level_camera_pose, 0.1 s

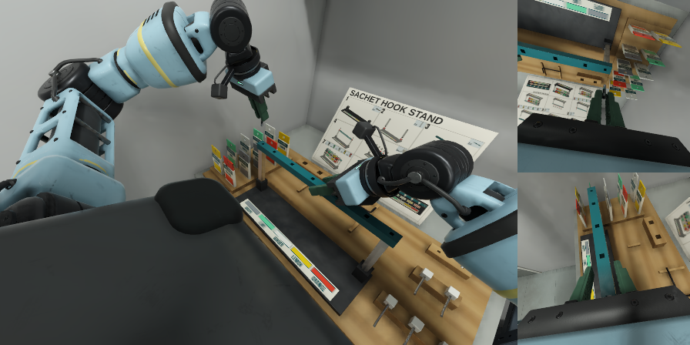R 142 329 326, -44 71 55, 78 0 62, 37. L 8 235 491, 27 93 26, -63 -3 78, 9. Base. Head 51 41. Camera 1390, 0 66 75, 100 0 0
R536582332456571555578500562037 L502559373527593526437497578009 B500500500 E500500

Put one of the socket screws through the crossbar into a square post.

R537578330 L502559373527593526437497578000
